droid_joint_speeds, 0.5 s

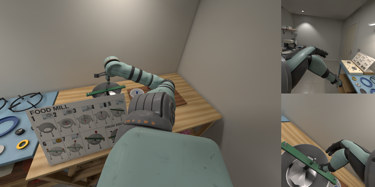R joints -23 60 37 126 68 -106 100, 310 -568 232, 20 -5 -98, 49 -86 14, 40, tips 13 13 105, 18 66 105, 3 66 105. L joints 29 123 18 132 -121 70 -72, 390 250 585, 70 -47 -54, -67 -69 -27, 81, tips 13 10 103, 18 -89 104, 3 -89 105. Torso joints 350. Base. Head -80 43. Camera 23 -82 626, 10 -72 -69, -98 -17 3

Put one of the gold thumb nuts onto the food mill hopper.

[-0.49, -0.86, 0.52, 0.37, -0.77, 0.85, -0.52, 0.49, 0.000, 0.000, 0.000, 0.000, 0.000, 0.000, 0.000, 0.000, 0.000, 0.00, 0.00, 0.00, 0.00, 0.00, 0.00, 0.00, 0.00, 0.000, 0.000, 0.000, 0.000, 0.000, 0.000, 0.000, 0.000, 0.000, 0.000, 0.000, 0.000, 0.000, 0.00, 0.00]
